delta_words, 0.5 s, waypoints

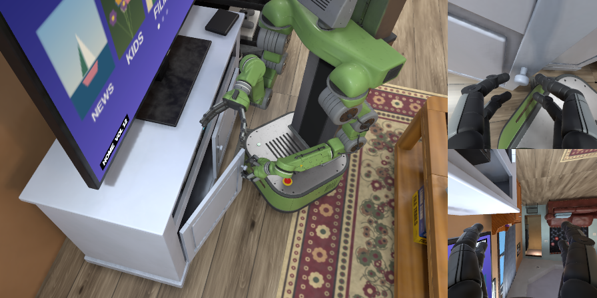R 0 1001 754, -42 34 -84, 90 0 -44, 126, tips 18 -74 147, 18 74 147, -18 74 147, -18 -74 147. L 119 1469 876, -54 74 41, 34 -26 90, 42, tips 19 28 147, 18 -29 147, -18 -27 146, -18 27 147. Camera 1821, 0 83 56, 100 0 0

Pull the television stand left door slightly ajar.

R right 0t500500500m500500500r500500500 L right 28 up 7 near 13 tipnear 3 cw 2 tipright 3 close 2t500499500i500501500m500499500r500500500
